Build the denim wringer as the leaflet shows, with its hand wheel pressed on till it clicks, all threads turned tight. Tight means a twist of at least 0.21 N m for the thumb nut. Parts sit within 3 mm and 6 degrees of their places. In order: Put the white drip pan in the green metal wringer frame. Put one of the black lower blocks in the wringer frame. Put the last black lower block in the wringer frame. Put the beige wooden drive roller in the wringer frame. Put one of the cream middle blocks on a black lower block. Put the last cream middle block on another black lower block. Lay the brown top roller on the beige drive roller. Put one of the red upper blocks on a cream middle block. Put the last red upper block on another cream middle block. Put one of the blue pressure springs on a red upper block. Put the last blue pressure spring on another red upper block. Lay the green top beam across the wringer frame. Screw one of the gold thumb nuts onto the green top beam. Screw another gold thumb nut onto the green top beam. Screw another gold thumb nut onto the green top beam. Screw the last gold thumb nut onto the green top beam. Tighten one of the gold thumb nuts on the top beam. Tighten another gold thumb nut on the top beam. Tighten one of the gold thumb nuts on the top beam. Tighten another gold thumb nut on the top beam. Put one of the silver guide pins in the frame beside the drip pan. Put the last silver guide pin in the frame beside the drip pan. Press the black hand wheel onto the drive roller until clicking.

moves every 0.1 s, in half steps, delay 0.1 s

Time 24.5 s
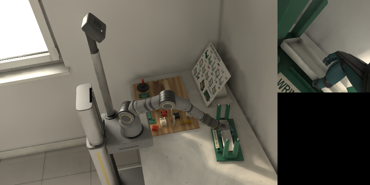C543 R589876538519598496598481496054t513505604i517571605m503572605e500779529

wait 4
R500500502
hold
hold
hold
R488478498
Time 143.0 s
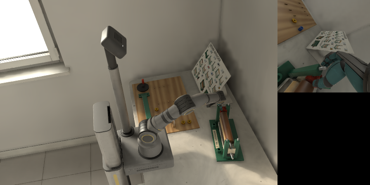C543 R586846574526596501508497600049t512504604i517567605m503566605e520765503

R432458496500490506500t501500500
R406472494500478510500
R376486491498464514500t500501500
R354496488498454518500
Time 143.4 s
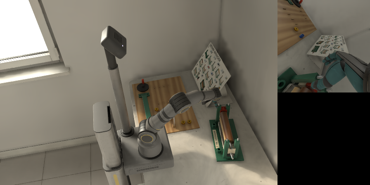C543 R576839574524597502504497600064t513501604i517577606m503577605e514759500

R338504486495448520500i500500499
R332510486495444522500
R330518486493442522500
R330524486491440522500
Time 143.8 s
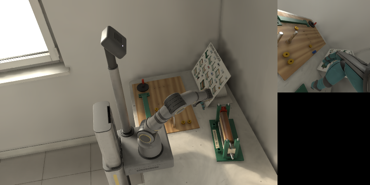C543 R551839572514599505478498597063t513501604i517577605m503577605e507754495

R330530488489440522500e486490508
R330534490487438522500
R332542492483436522500
R334548494481434520500
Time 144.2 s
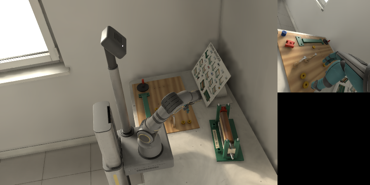C543 R524843571501600503448498585064t513501604i517577605m503577605e505752495

R338558496480432517500
R342566500480432515500
R354578502480434515500
R370592505480438511500
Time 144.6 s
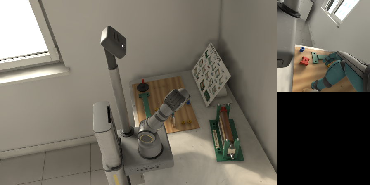C543 R497852570492599490420500561064t513501604i517577605m503577605e510755503

R398596505482448510500
R434588504486462506500
R464566501492476502500
R486538500
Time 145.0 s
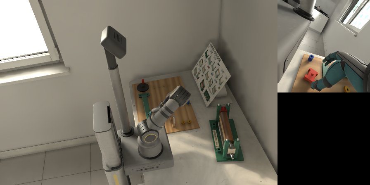C543 R480865571491597478407499536064t513501604i517577605m503577605e517767521

hold
R500502498500500500500
hold
hold
hold
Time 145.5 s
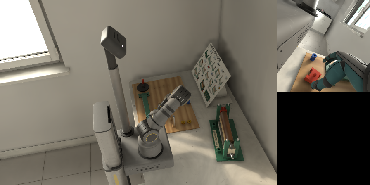C543 R477872571492597475404500529064t513501604i517577605m503577605e518770525

hold
R504516500t500506500i500493500m500495500
R506532502
R506540502i500493500m500495500
R506538500t500505500i500494500m500495500
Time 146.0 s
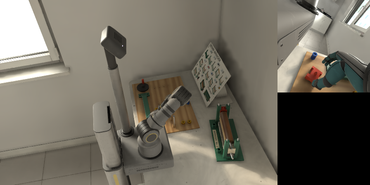C543 R477874571492596475404500529054t513506604i517572605m503573605e519772526

R504532498t500505500i500494500m500495500
R502528498t500505500i500495500m500495500
Rt500505500i500495500m500495500
Rt500504500i500495500m500495500
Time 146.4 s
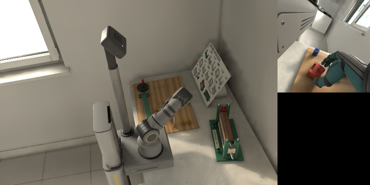C543 R478880571492596475404500529043t513511604i517565605m503567605e521776528

Rt500504500m500495500
R500500498t500504500i500496500m500495500
Rt500499500i500501500m500495500
Rt500499500m500495500
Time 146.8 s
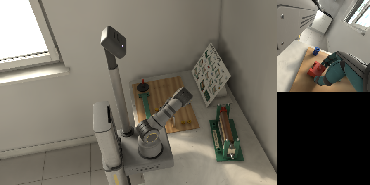C543 R478881571492597475404500529035t513514605i517561605m503562605e521777528

Rt500506499i500497499m500499499
Rt501517497i500490498m500497498
Rt502527494i500485497m500494498
Rt502526493i500485496m500492497
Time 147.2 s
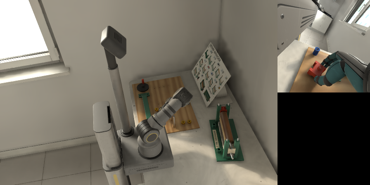C543 R478881571492597475404500529033t513515604i518560605m503561605e521777528

Ri499483496m500490497
Rt502525493
hold
R502496500
R502486500
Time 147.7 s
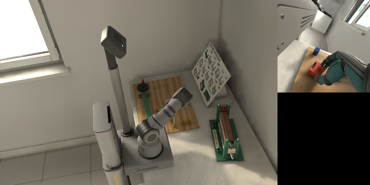C543 R478881571492597475404500529031t513516605i517560605m503560605e521777528

R502470500500498498500
R508452496500508498500
R518438492500528498500
R540420487500550500500
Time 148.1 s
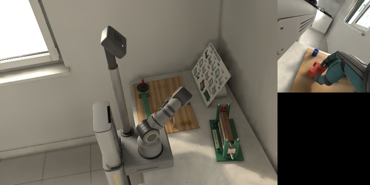C543 R478877571493597475404500529031t513516605i517560605m503560605e520774527

R569402480500568500500
R593388472500576502500
R609384467500578502500e427410380
R617384463500576502500
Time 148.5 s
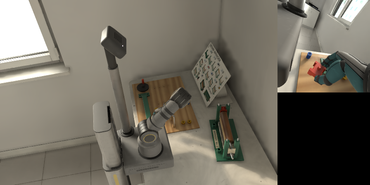C543 R487863569486597479418501558031t513516605i517560605m503560605e516762511

R621386463500576500500t501526492m501491498
R623388461500574500500
R625388459500574500500
R627390457500572502500
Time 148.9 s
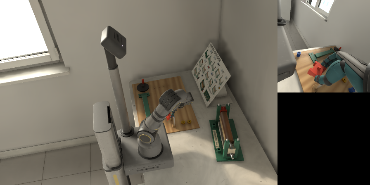C543 R505844564478597487449500586031t513516604i517560605m503561605e500750497

R627392455500574502500
R627394455500574502500
R629394453500576500500
R629396451500576500500
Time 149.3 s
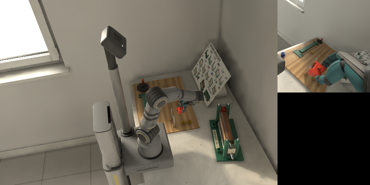C543 R525827557474597496488500599031t512516604i517560605m503561606e485744498

R629396449500580500500
R627400445500582500500
R630402443500586500500
R628410441500588498500
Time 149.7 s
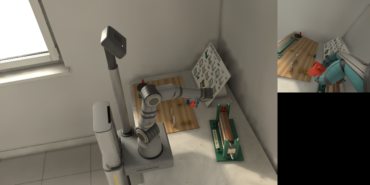C543 R543813551475597506525501597031t512516604i517560605m503561606e480743501

R624416439500590498500
R614426441500588498500
R602436443500584500500
R589448446502580500500
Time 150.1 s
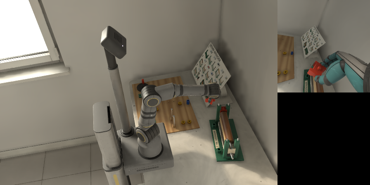C543 R565797540482597518572501569031t512516604i517560605m503561606e480743500

R579458450502576498500
R569468452500574498500
R561476456500570498500
R553484457500566500500
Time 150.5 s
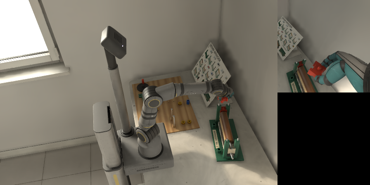C543 R579789532491597524595500533031t512516604i517560605m503561606e482743499

R545490459500564500500
R537496461500562500500
R531502461500560498500
R527508461500560498500
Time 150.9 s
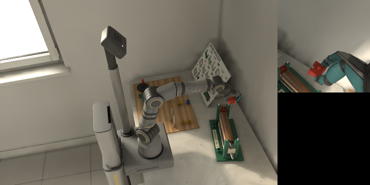C543 R587787525500597526600501497031t512516604i517560605m503561606e483744498

R523514463500558498500
R517522462500558500500
R513528464500558500500
R507534464500560500500
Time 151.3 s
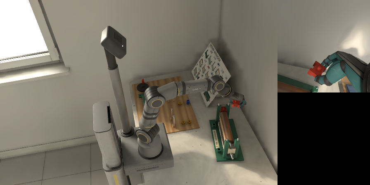C543 R591789519509597524594500465031t512516604i517560605m503561606e484744498

R503540464500562500500
R497548462500564500500
R493556462500564500500
R487566462500566500500
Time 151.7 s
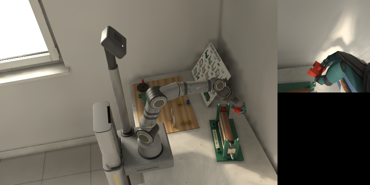C543 R592796513516597520577501436031t512516604i517560605m503561606e487744499

R481576463500566500500
R475588465500568500500
R471598467498570500500e546516495
R469606469498572500500e556522493
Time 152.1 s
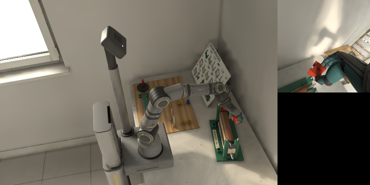C543 R589807507522597513549501413031t512517604i517560605m503561606e491745499

R471606473498570500500
R479598479500562498500
R490580486500552498500t503525493i500482495m500490497
R498556490500538500500
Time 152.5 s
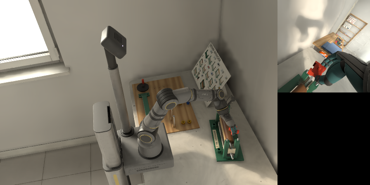C543 R585824503525597503513500401031t512517604i517560605m503561606e500749498

R502532496500522500500
hold
hold
hold
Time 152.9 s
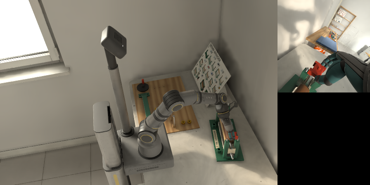C543 R584831502526597499496500400031t513516604i517560605m503560606e506753499

hold
R500504498502500506500
R500512498504502512500
R502522498
R502530500
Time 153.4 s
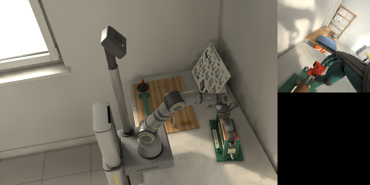C543 R584832501523597500495501400031t513516604i517560605m503560606e507754499

R500532500
R500530500
R500522498
R502516498
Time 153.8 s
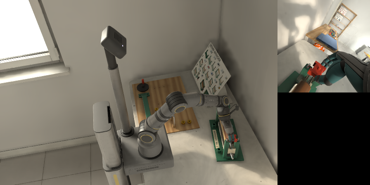C543 R584838502521598500495501400031t513516604i517560605m503560606e510756498

R502512498
R502508500
R500508500500500496500
R498508500500500492500
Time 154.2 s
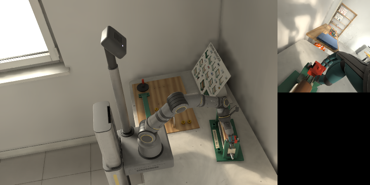C543 R585840502521598500495501400031t513516604i517560605m503560606e511756498

R496508500500500492500
hold
hold
hold
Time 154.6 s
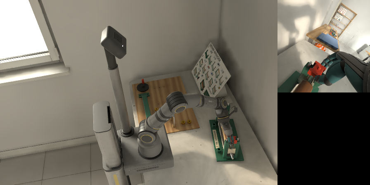C543 R584841502524597500495501400031t513516604i517560605m503560606e510756499

hold
R502502500498500496500
R502506500498500492500
R500510500
R500514498
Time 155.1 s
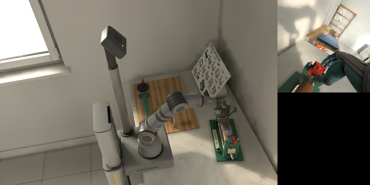C543 R584841502526597499495501400031t513516604i517560605m503560606e510756499

R500514498
R502514498
hold
hold
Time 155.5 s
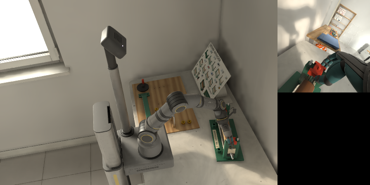C543 R584843501528596499495501400031t513516604i517560605m503560606e511756499

hold
hold
R502516500
R500530500
R500538500e520518497
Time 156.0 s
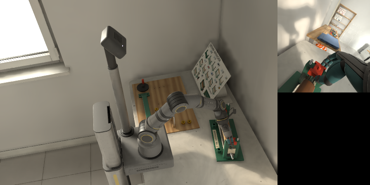C543 R584845502528596499495501400031t513516604i517560605m503560606e511757499

R500534498
R500522498
Rt501525493
R502504500
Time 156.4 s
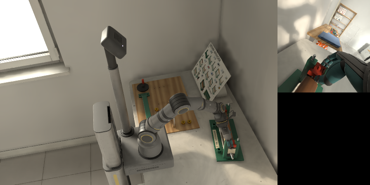C543 R584850501528596499495501400031t513516604i517560605m503560606e514759499

hold
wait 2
R500498500t501513498i500491498m500495499
Rt501500500i500499500m500499500
R500496500t500499500i500501500m500501500
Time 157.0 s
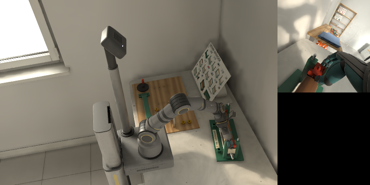C543 R584850501528596499495501400032t512516605i517560605m503561606e514759499

R500494500t500499500i500502500m500502500
R500484500t500499500i500502500m500502500
R498474498t500498500i500502500m500503500
R488462498t500494500i500508500m500508500
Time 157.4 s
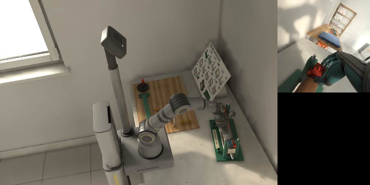C543 R584849502528596499495501400036t512513605i517563606m503563606e514759499

R476452499500498500500t500495500i500507500
R464444501500492500500m501504500
R460438503500482500500t501499500m501501500
R462430511500464500500m500500499
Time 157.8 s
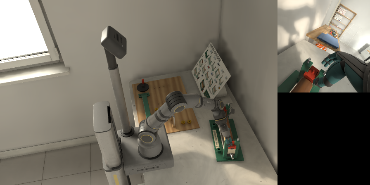C543 R581842502528596500496501400048t512509605i517569606m503570606e508754499

R467422521500446502500
R475416529500434502500
R481414536498428502500
R485416538498430502500
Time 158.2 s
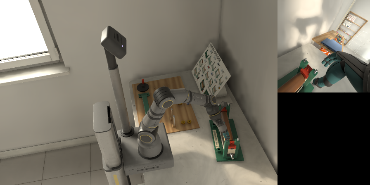C543 R576831505527596507521501402049t513508605i517570606m503570605e493746500

R489420538498434502500
R491428536500438502500
R491434536500442500500
R493438534500446500500
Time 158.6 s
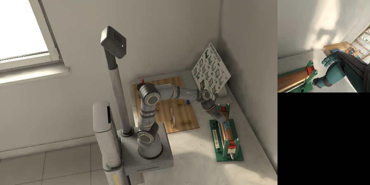C543 R573818511522596515555500417049t513508605i517570606m503570605e477743503

R491442532500448500500
R491444532500448502500
R489446530500448502500
R489448532498446500500
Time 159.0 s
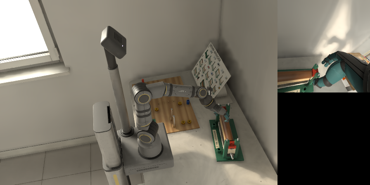C543 R572808517516596521577501437049t513508605i517570606m503570605e468742505

R487452532498446500500
R487454532498444500500
R485454532500444500500
R481456534500442500500
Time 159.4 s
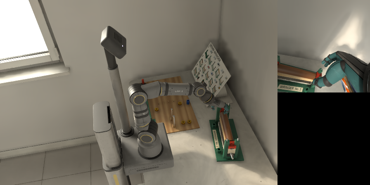C543 R569800522510597524592500462049t513508605i517570606m503570605e463743504

R477458535498440500500
R473460537498436500500
R469462537498432500500
R463466539498426500500
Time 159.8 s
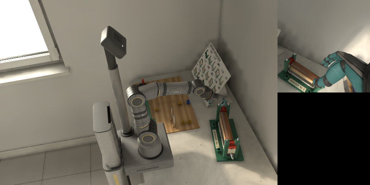C543 R566794527503597525599500489049t513508605i517570606m503570605e461743502

R457470541498422500500
R449476545498416500500
R439484546500412500500
R427496548500406500500
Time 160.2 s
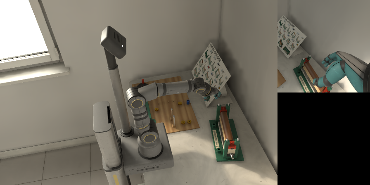C543 R558788535491597522594500535049t513508605i517570606m503570605e462743499

R417508548500404500500
R405522548500402498500
R397536547498402498500
R385552545500400498500
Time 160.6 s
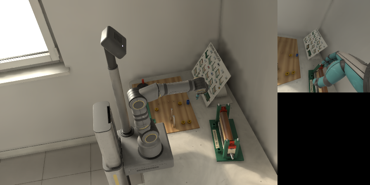C543 R545789543482597515564500577049t513508605i517570606m503570605e463743497

R377568543498400500500
R369582541500404500500
R367592539500408500500
R367600535500414500500
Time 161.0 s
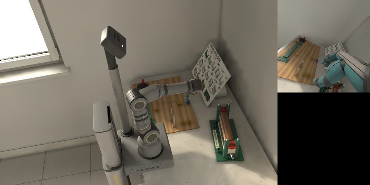C543 R529796549479598505521500598049t513508605i517570606m503570605e462743496

R369606531500420500500
R371610527500426500500
R373614523500430500500
R377616521500434498500
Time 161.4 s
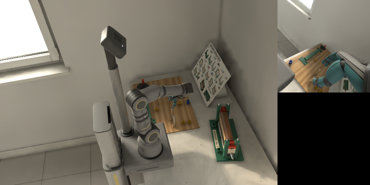C543 R505815555480598493469500595049t513508605i517570606m503570605e463743496

R379620519500438500500
R383622519502440500500
R386626517502442500500
R390628515502444500500
